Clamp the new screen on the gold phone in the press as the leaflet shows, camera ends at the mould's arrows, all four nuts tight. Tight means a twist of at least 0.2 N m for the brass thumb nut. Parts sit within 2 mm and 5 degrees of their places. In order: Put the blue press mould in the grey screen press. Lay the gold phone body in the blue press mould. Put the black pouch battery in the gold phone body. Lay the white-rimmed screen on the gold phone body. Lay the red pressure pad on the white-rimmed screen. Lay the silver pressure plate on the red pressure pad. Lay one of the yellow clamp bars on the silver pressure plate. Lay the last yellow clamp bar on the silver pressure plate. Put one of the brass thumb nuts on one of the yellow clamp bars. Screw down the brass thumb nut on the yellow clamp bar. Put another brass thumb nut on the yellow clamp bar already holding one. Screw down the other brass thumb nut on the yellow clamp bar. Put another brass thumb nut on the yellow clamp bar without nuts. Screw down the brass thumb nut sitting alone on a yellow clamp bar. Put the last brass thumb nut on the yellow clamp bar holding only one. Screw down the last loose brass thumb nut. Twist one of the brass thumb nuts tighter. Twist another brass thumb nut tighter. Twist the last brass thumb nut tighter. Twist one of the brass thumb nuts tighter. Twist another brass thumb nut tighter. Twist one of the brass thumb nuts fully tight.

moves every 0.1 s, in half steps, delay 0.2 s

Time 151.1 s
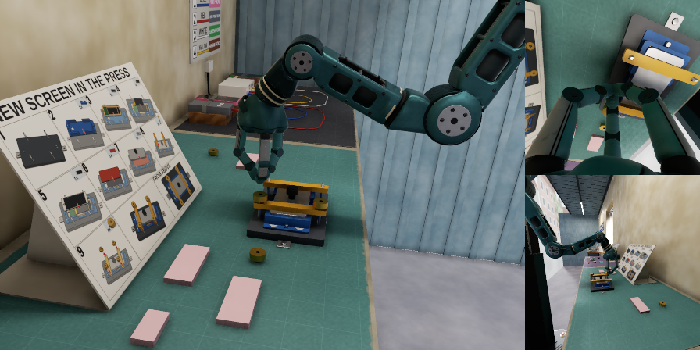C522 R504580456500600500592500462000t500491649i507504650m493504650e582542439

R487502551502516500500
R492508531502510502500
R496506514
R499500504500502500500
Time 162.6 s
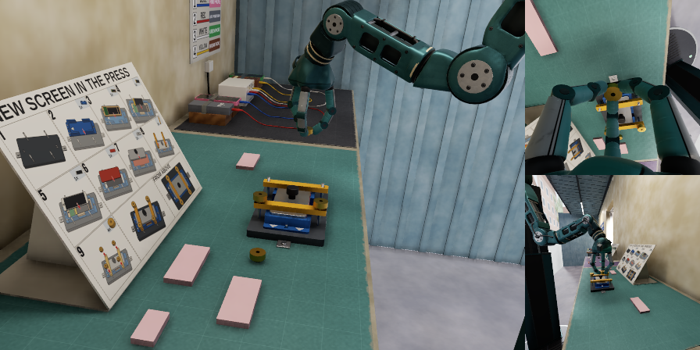C522 R529566490500600500561500421019t500483651i516509651m484509651e593525441

hold
hold
hold
hold
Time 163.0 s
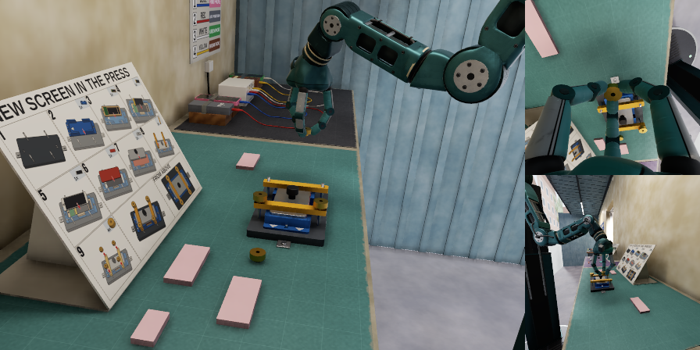C522 R529567491500600500561500421019t500483651i516509651m484509651e593525441

hold
hold
R505506483500494500500
R511512463500490500500
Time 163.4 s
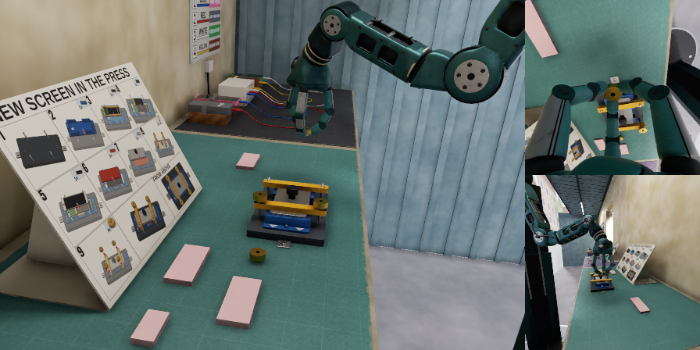C522 R529567491500600500561500421019t500483651i516509651m484509651e593525441

R513518446500484500500t500527484i465481470
R515524435500480500500i465481470
R519532424500476500500i465481470
R520534420500476500500i465481470
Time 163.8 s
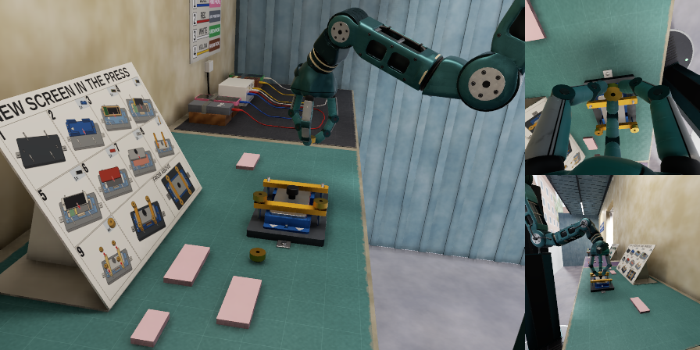C522 R531570482500600500568500427019t500483651i516509651m484509651e597527437

R519532426500478500500i465481470
R516528439500480500500i465481470
R510526459498486500500i465481470
R506524478498494500500i465481470m535479471
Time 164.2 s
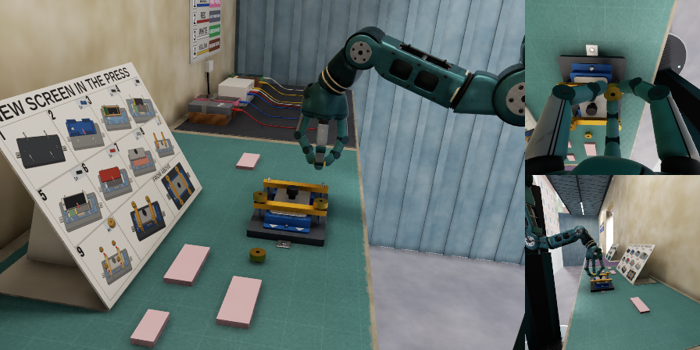C522 R535576468500600501579500438019t500483651i516509651m484509651e607530429

R502514491i465481470m535479471
Ri465481470m535479471
Ri465481470m535479471
Ri465481470m535479471
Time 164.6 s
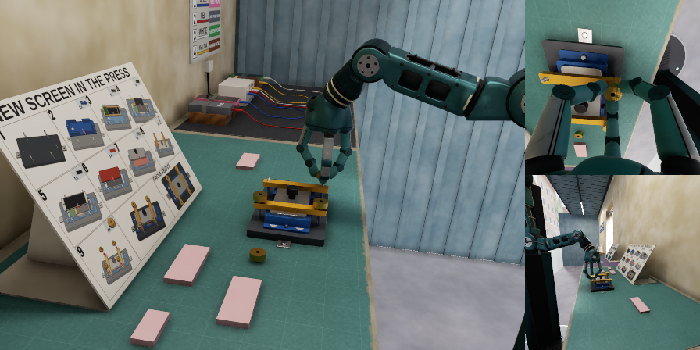C522 R536581462500600500583500444019t500483651i516509651m484509651e611531426

Ri465481470m535479471
R502502502i465481470m535479471
R502506502i465481470m535479471
R502508502i465481470m535479471
R502508500i465481470m535479471
R502510500i465481470m535479471
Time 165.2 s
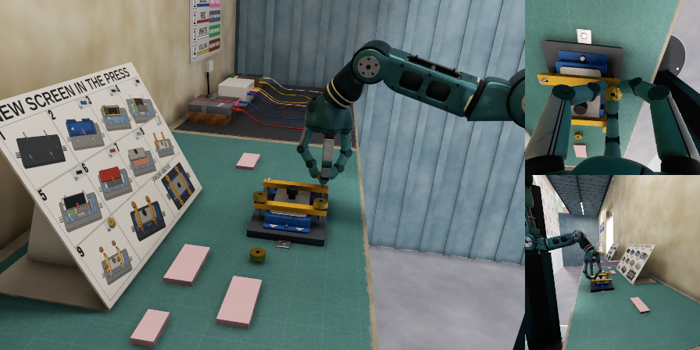C522 R536582462500600500583500444019t500483651i516509651m484509651e612531426

R500508500500506500500i465481470m535479471
R500506500500542500500i465481471m535479472
R500502500500580500500i465481470m535479471
R500500502500600500500i465482470m535479471
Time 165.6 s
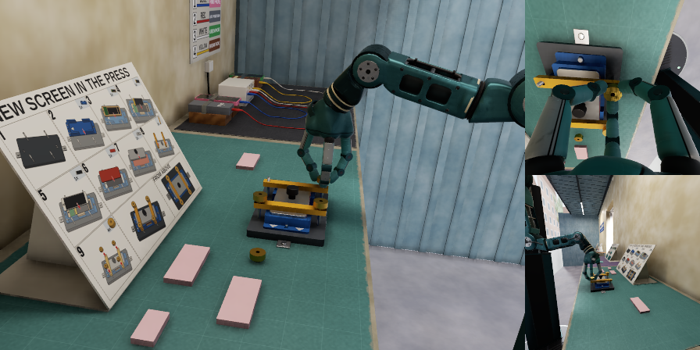C522 R537584462500600500579500439019t500483651i515509651m484509651e612531426

R500500502500606500500t499527483i465482470m535478471
R500498500502606500500i465482470m535478471
R498498500502608498500i465482471m535478471
R498500502500608498500t499527483i465482471m535478471
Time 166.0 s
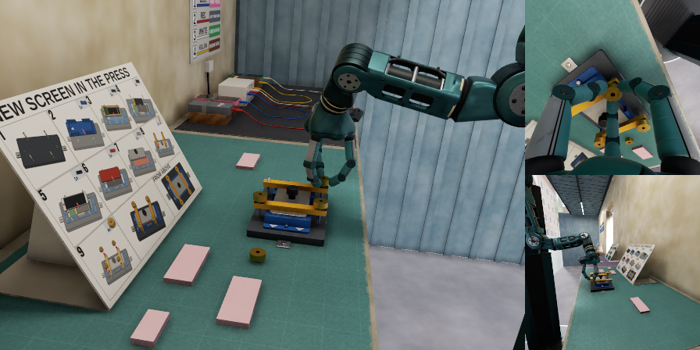C522 R537584462499600500516500401019t500483651i515509651m484509651e605530427

R498498502500602500500i465482471m535478472
R498498502500566500500i465481471m535478472
R498498502500524500500i465481470m535478471
Rt499526484i465481471m535478472
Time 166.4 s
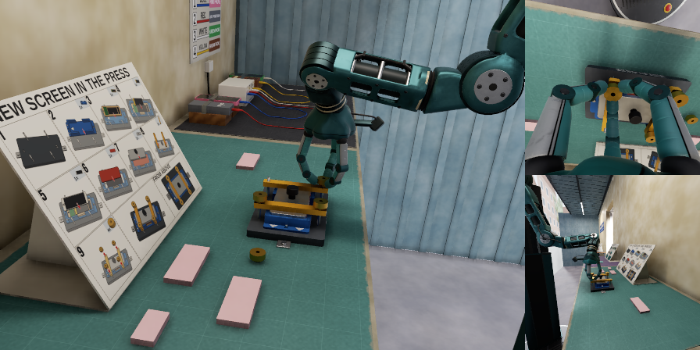C522 R537584462500600501444500417019t500483651i516509651m484509651e592527430

Rt499526484i465481471m535478472
Rt499522488i470484478m529482479
R498498502498496500500t500509496i487493494m512492494
R498496502498494500500t500499500i500500501m500500501
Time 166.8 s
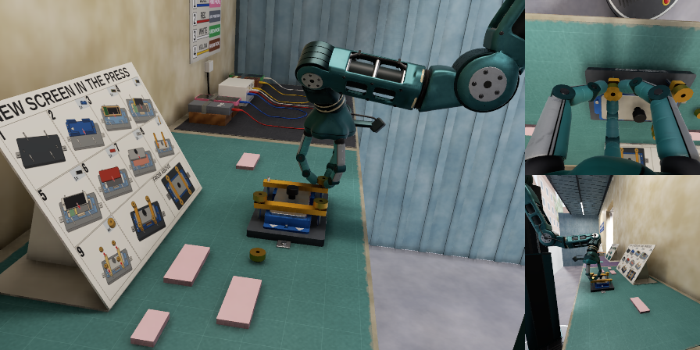C522 R537584462500600501439501421019t500483651i516509651m484509651e590526431

R498496502498492500500t500499500i501500500m499500500
R498496502500492500500t500499499i501500499m499501499
R500498500500492500500t500498500i500500499m499501499
R500498500500492500500t500495500i502501499m496502500
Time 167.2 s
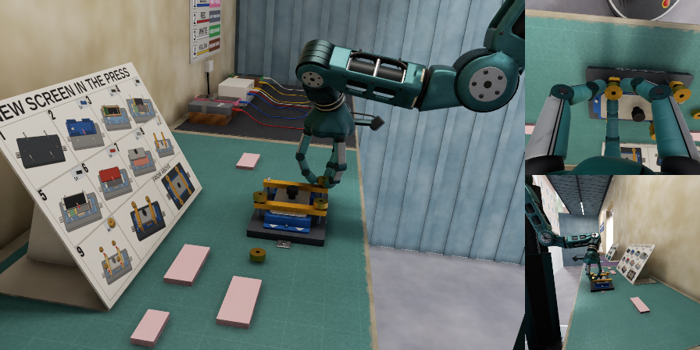C522 R537583462500600500443500418024t500481651i519511653m482510653e590526431

R500492500500486500500t500495501i503502499m496503500
R500486500500478500500t500496501i504502500
R502482500500474500500t500497501
R500482500500474500500
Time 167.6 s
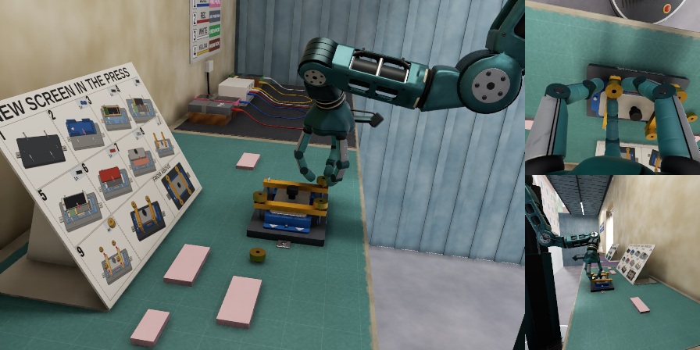C522 R537582462500600500450500413032t500476651i521512651m479512652e591526430

R500488500500482500500m499501501
Rt500499500
hold
hold
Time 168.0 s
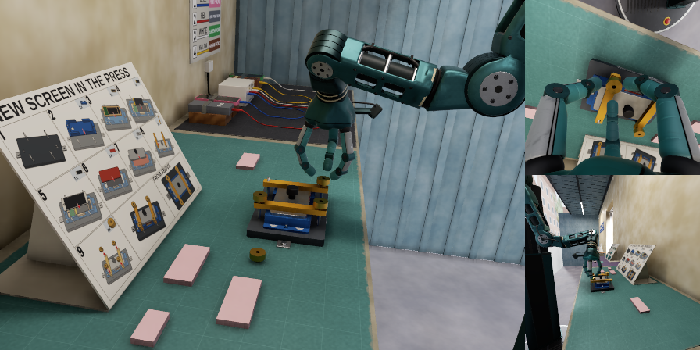C522 R537579462500600500464500407036t500474652i523513652m477513652e594527429

R509500492498454500500t500504501i497498501m505497500
R517500484498408500500
R523500481500392502500t500505500i496498500m505497500
R521500481500390502500t500506500i495497500m505497500
R512502477500390502500t500506500i495497500m505497500
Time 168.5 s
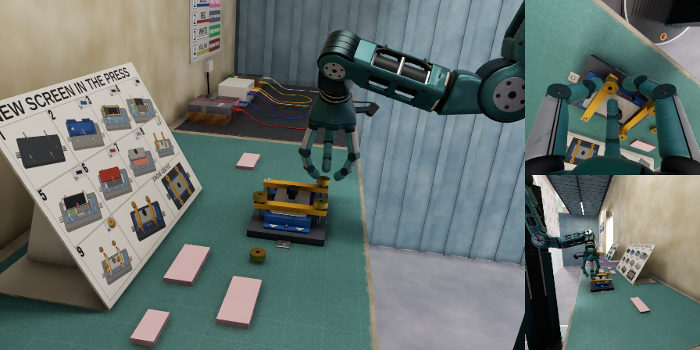C522 R538579460501600499498499400031t500476653i522512653m480512653e601529427

R497506474500398502500t500506500i495497500m505497500
R476512483500436502500t500506500i495497500m505497500
R460516496t500506500i495497500m505497500
R452512514t500505500i495497500m506497500
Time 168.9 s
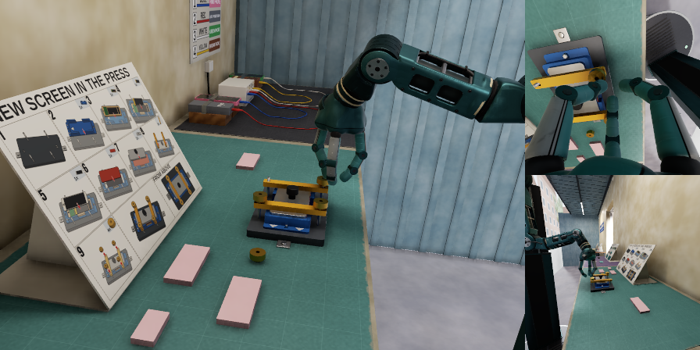C522 R541579455500600500571500430018t500483653i516509653m485508653e615531424

R454504534t500506499i495497499m506497499
R478500552t500506499i495497499m506497499
R509500563t500505500i498499501m505497499
R538502553i498499501
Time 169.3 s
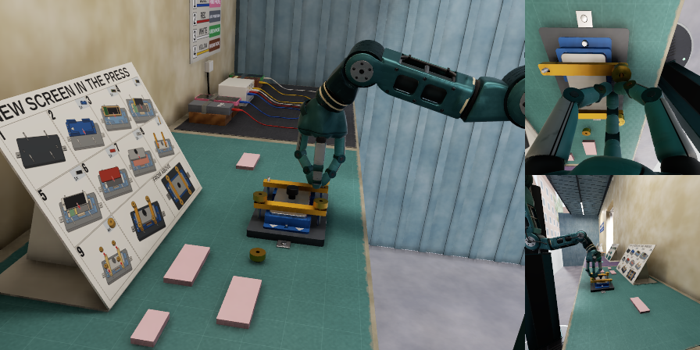C522 R531582457500600500577500437001t500491653i507504651m492505653e608530427

R554504534t500504499i498499501
R554504497t500511494i490494493m513492492
R547502461t500520488i478487484m523486483
R529504443t500531478i466481469m534480468
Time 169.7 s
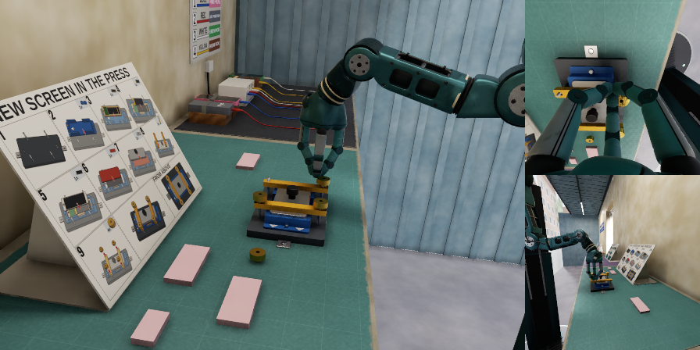C522 R534581467499600500577501437000t500492654i507504653m493504654e609531428

R503502438t500534474i463479463m537479462
R472502457t500533475i464479464
R444500477498498500500
R436500505
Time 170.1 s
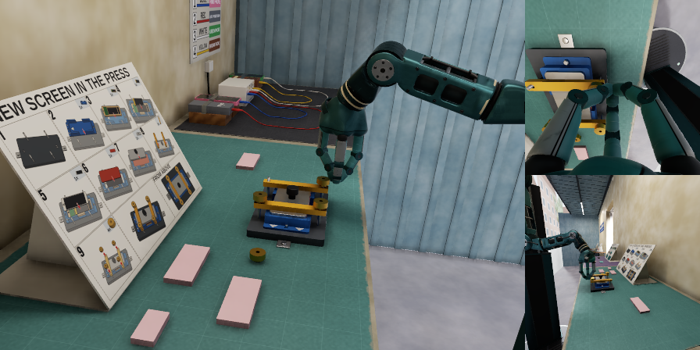C522 R543582459500600501577500436000t500494653i506503652m495503653e617531424

R439498531
R475502546
R510502555
R539504547i465480465
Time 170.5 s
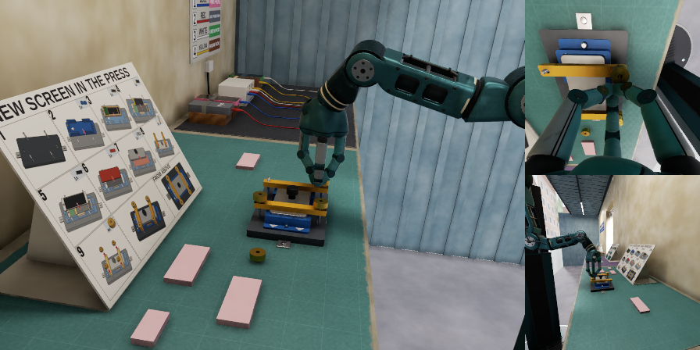C522 R532582457500600499578500437000t500494653i505503652m495503653e608530427

R556502531
R553502497
R544502464
R525504446
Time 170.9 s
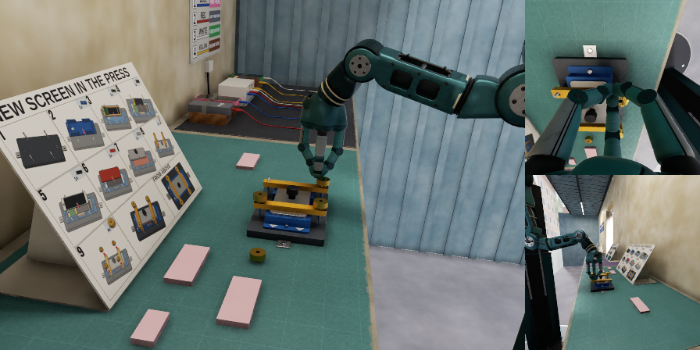C522 R536582468499600500578500437000t500494653i505503652m495503653e610531428

R502502440
R472502457
R444502477
R435500504
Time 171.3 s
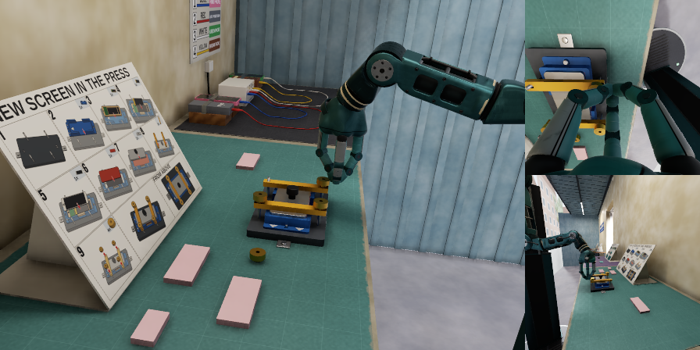C522 R543582459500600500578500437000t500495653i505503652m495503653e617531424

R437500530
R475504546
R510502557
R540502547
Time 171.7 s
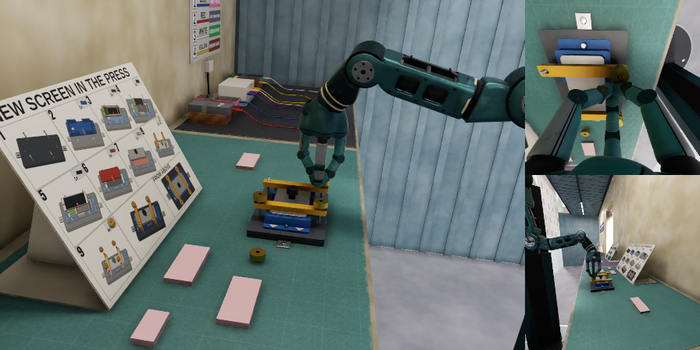C522 R532582457500600500578500437000t500494653i505503652m495503653e608530427

R553502530
R552502495
R541502463
R523504446
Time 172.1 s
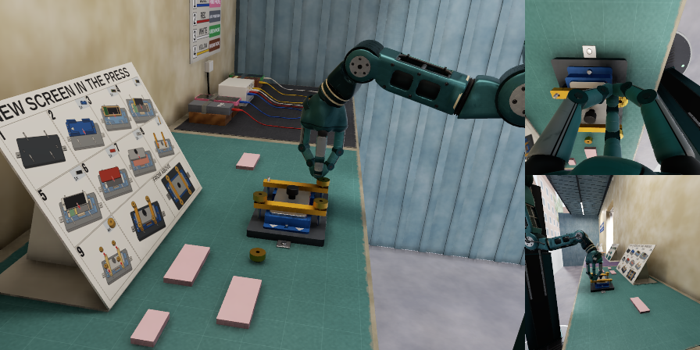C522 R536582468499600500578500437000t500494653i505503652m495503653e609531428

R502502440
R474502454
R446500477
R436500506
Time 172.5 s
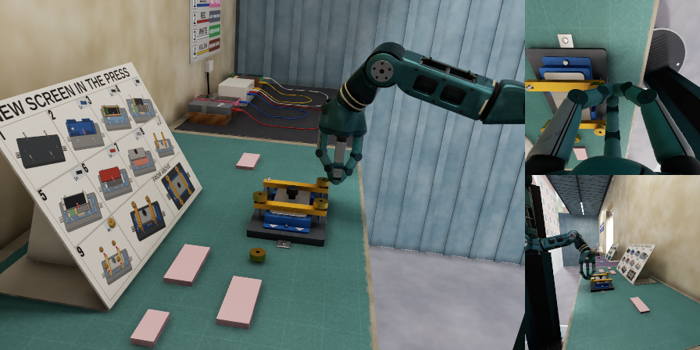C522 R543582461500600501578500437000t500494653i505503652m495503653e617531424

R437500532
R473502547
R508502556
R539502549
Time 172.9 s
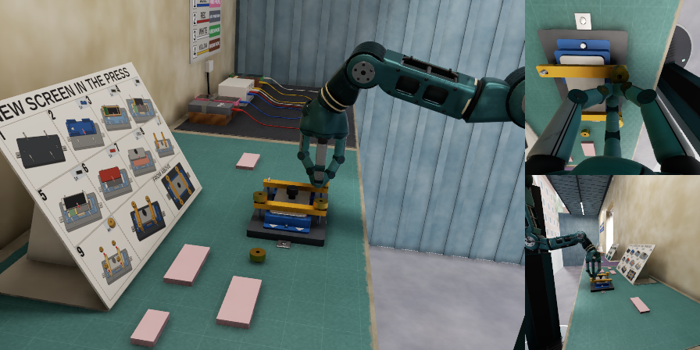C522 R532582457500600500578500437000t500494653i505503652m495503653e608530427

R556502531
R553502497
R544502466
R533498462
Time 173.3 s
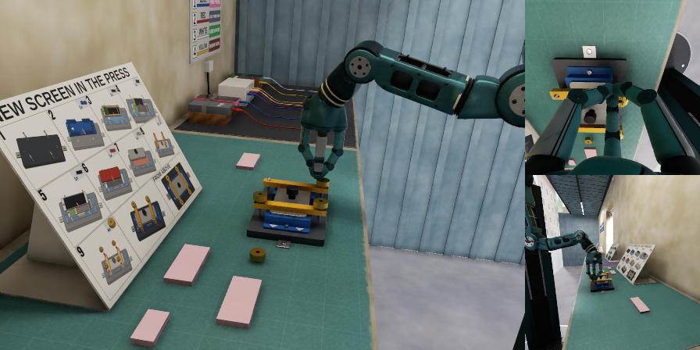C522 R534582467499600500578500437000t500494653i505503652m495503653e610531428

R521494473
R510494490
hold
R502500502
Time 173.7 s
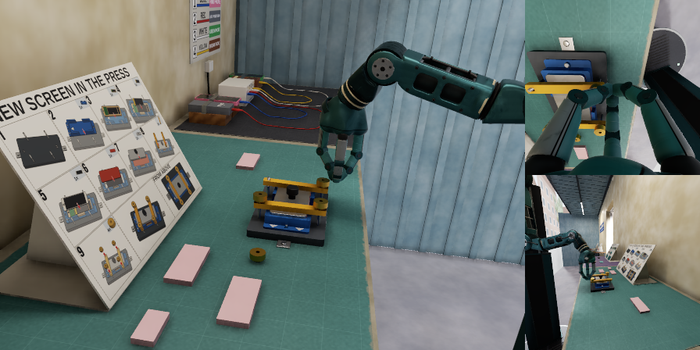C522 R543582463500600500578500437000t500494653i505503652m495503653e617531424

hold
R500498498t500532476m537479462
R495486495t500520485i476486478m526485476
R489474486t500496496i499500495m502499494
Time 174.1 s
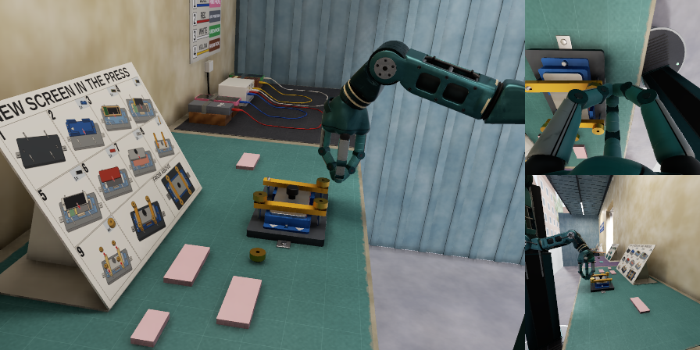C522 R544581462500600500578500437000t500494653i505503652m495503653e618531424

R472478463500498500500t500480500i518510501m483510500
R452488439500494500500t500480501i519511502m481511501
R438496421500492500500t500483502
R430500411500492500500
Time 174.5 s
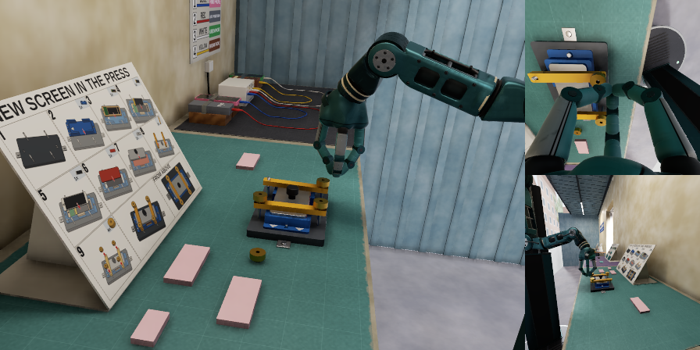C522 R541577458500600500578500438005t500488651i509505649m492505650e616531424

R427504405500492500500
R429504405498490500500
R429502407498490500500
R427504407498492500500
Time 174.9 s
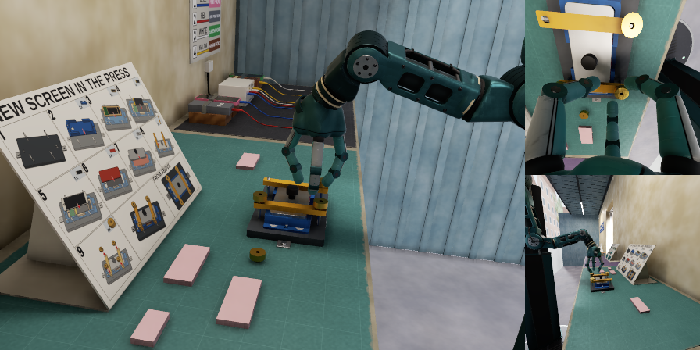C522 R527577439500600501582500442040t500471653i525514652m476514653e606530424

R430512411498492500500
R435522418500492500500
R455536442
R477548468498498502500
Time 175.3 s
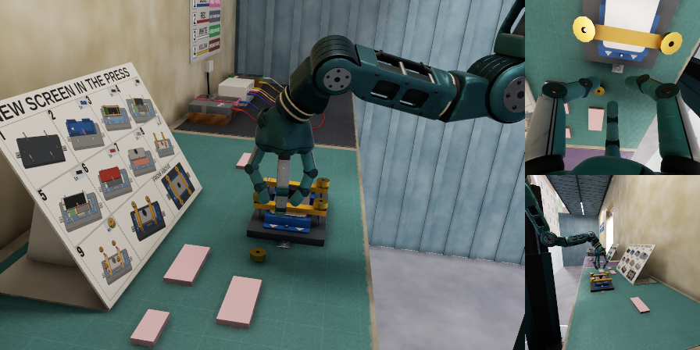C522 R511579418500600500586500448041t500471653i525514652m475514653e591526419

R494546489498498502500
R500532500
R502516502
hold
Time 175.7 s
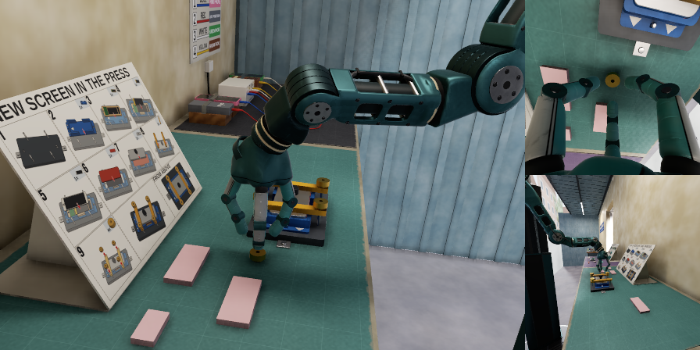C522 R504588410501600500587500450041t500471653i525514652m475514653e583523415

R500502500
hold
R500502502
R500512502
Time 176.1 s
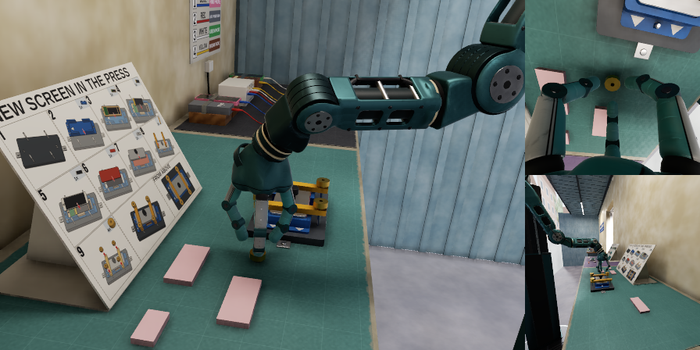C522 R504590410500600500587500451041t500471653i525514652m475514653e584523415

R500524502
R500526502
R500522500
R500512500
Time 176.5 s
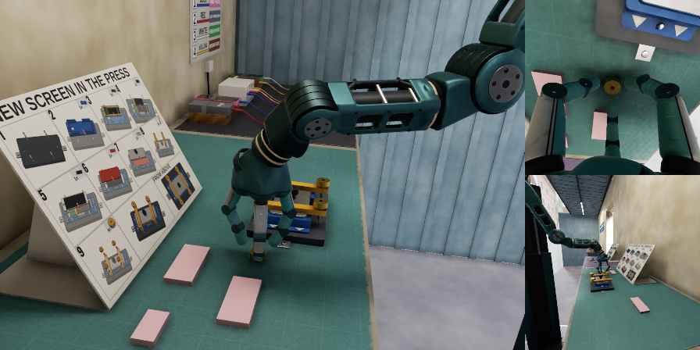C522 R504593410500600500587500451041t500471653i525514652m475514653e583523415

hold
hold
hold
hold
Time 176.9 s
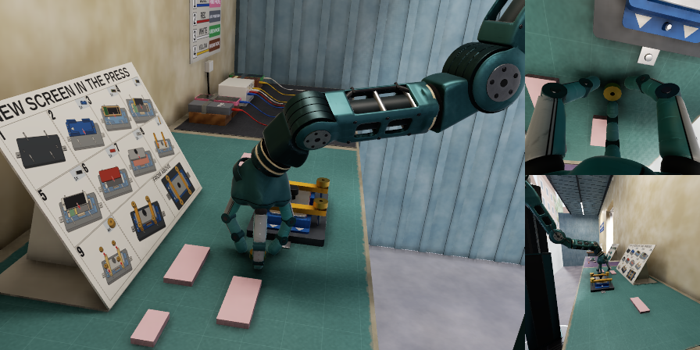C522 R504596410500600500587500451041t500471653i525514652m475514653e582522415

Rt500503500i498499500m503499500
R498502500t500509500i493496500m507496500
Rt500512500i490494500m511494500
R500500500t500512500i489494500m511494500
Rt500504499i497498499m503498499
Rt500510493i485491490m515491490
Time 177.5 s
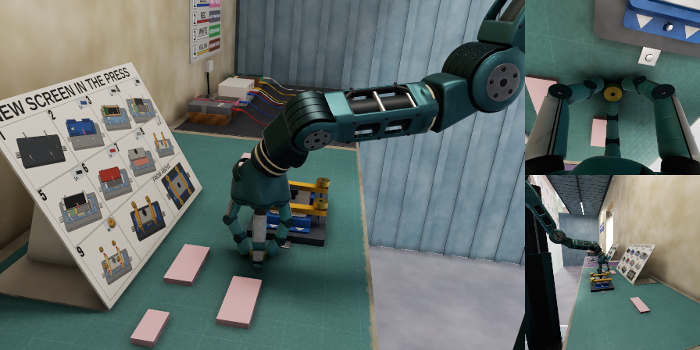C522 R504596410500600500587500451027t500479653i519511653m481511653e582522415

Rt500522486i471484478m529483478
Rt500529480i464479469m537479468
Rt500527483i465480471m536479470
R500496500
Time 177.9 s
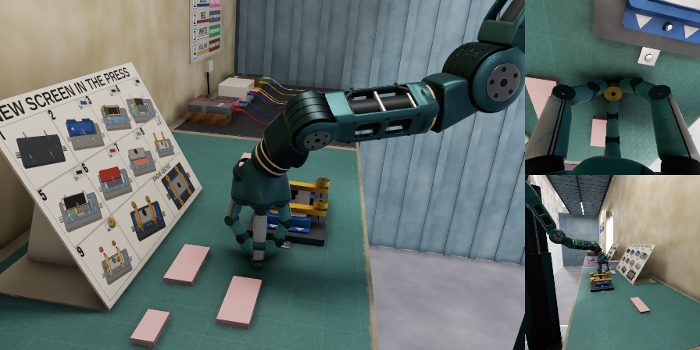C522 R504596410500600500587500451021t500483651i517510652m483510652e582522415

R500486500
R500472500t500525485
R500454502
R502442508
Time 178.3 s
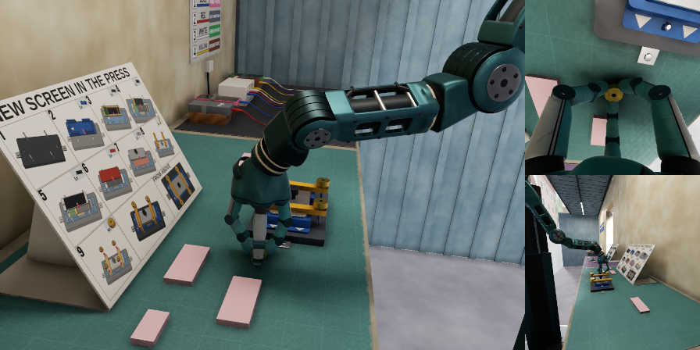C522 R504595410500600500587500451019t500484650i516509651m483510652e583523415

R504436530
R506438556
R508458586
R509480611500502498500
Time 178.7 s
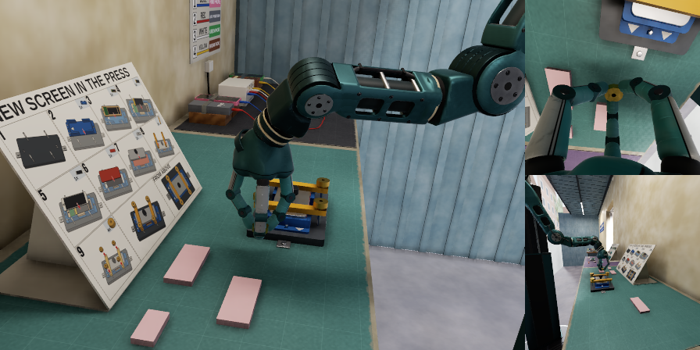C522 R505583413500600500587500451019t500484650i516509651m483510652e585524417

R509492619
R511496618500502500500t500524485i465481472m537480469
R510498616i465481472m537480469
R510498612502502500500i465481472m537480469
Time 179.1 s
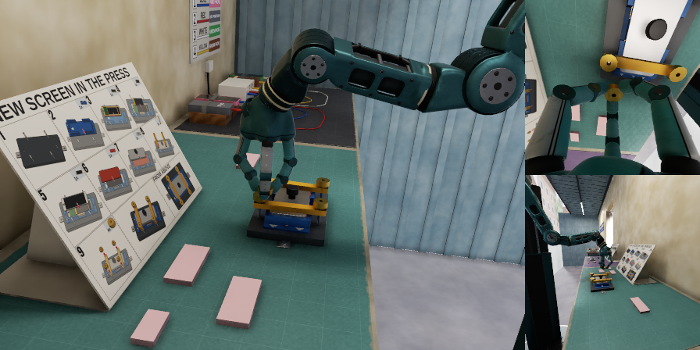C522 R506577432500600500587500450019t500484650i516509651m483510652e587525424

R509502598i465482472m537480469
R507508582i465482472m537480469
R505516552i465482472m537480469
R503522522t500524486i464482472m537480469
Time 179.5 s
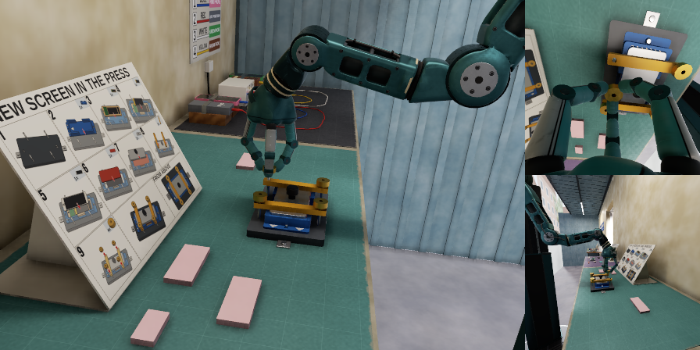C522 R509577459501600500586499449019t500484650i516509651m483510652e587524432

R501516506i464482472m537480469
R500504500500502502500i464482472m537480469
Ri464482472m537480469
Ri464482472m537480469
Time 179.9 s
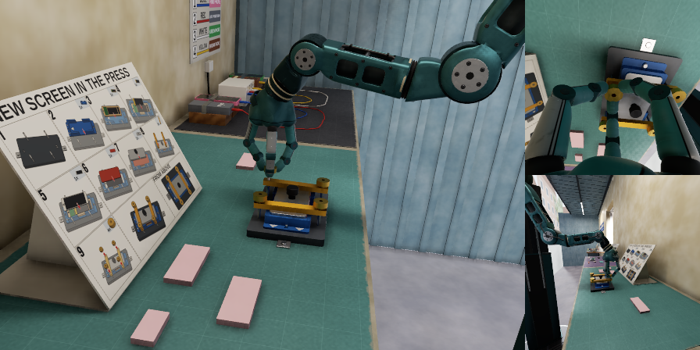C522 R509581467501600500586499449019t500484650i516509651m483510652e586524435

Ri464482472m538480468
R498504500i464483472m538480468
R496506501502500500500i464483472m538480468
R498508500i464483472m538480468
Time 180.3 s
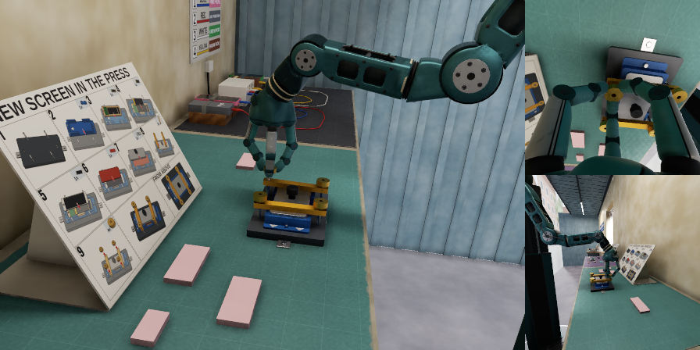C522 R509581467500600500585500448019t500484650i516509651m483510652e586524435

R500508500i464483472m538480468
R500508500i464483472m538480468
R500508500500506500500t500523486i464483472m538480468
R500506502500540500500i464483472m538480468
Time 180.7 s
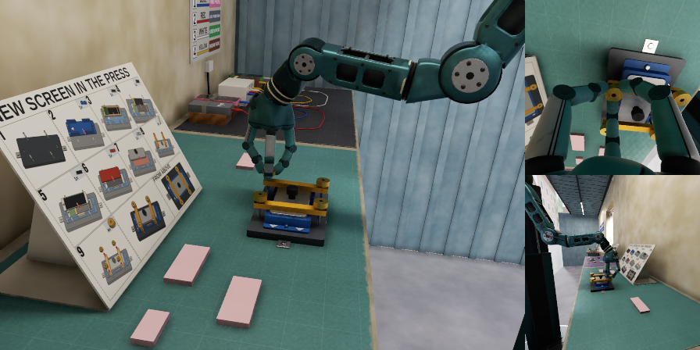C522 R509583467500600501585500448019t500484650i516509651m483510652e586524435

R500504502500578498500i464483472m538481468
R500500502500596500500i464484472m538481468
R500500500502602500500i464484472m538481468
R498500500502606500500i463484471m538481468
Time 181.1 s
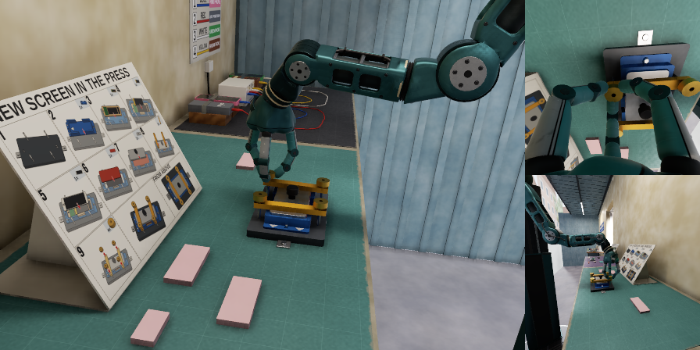C522 R509584467501600500566499425019t500484650i516509651m483510652e583522434

R498500500500608500500i463484471m538481468
R496500501500608500500i463484471m538481468
R494500501502604500500i463484471m538481468
R494498501502570500500t500523487i463484472m538481469
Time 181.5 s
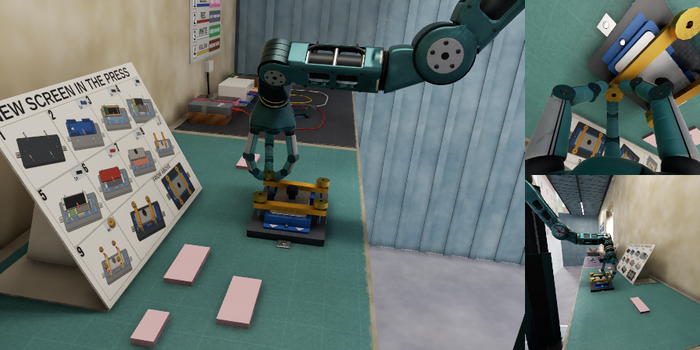C522 R509584467500600499493499400019t500484650i516509651m483510651e571515435

R494498501500528500500i463484472m537481469
Ri463484472m538481469
Ri463484471m538481468
Rt500520489i468484477m533483475
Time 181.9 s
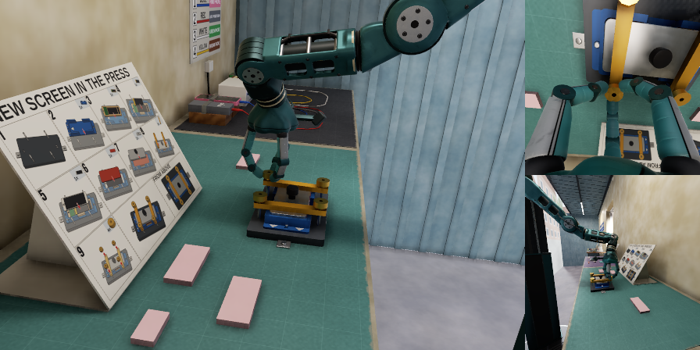C522 R509584467500600501444501417019t500484650i517510651m484509651e560506437

R496496501498498500500t500508496i485493493m516492492
R498494500498494502500t500499500i500500501m500500501
R498496498500492502500i501500500m499500500
R498496498500492500500t500499499i501500499m499500499
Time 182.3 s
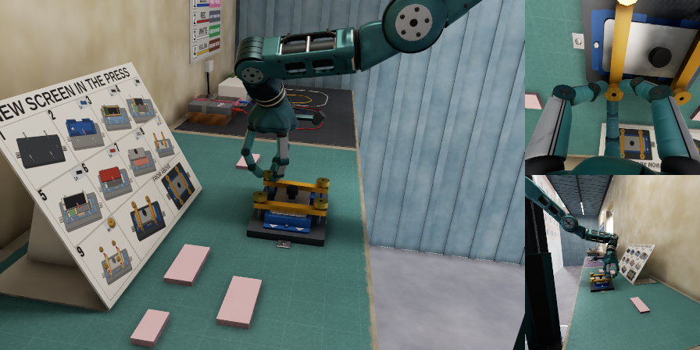C522 R509584467501600500444501417020t500484651i517510651m483510652e560506437

R498498498498494500500t500499500i500500499m499501499
R498498500498494500500t500497499i502501499m497502499
R500494500500486500500t500497500i502501499m497502500
R502486500500478500500
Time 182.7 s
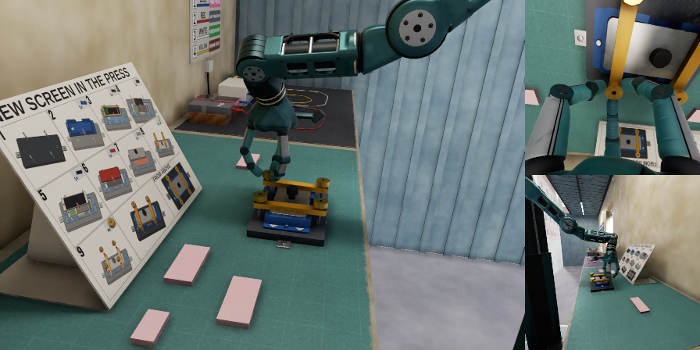C522 R509583467500600500449500414025t500481651i520511652m482511652e562508437

R502482500500474500500
R502482500500474500500t500497501i501501501m499501501
R502488500500482500500t500496501
Rm499501501
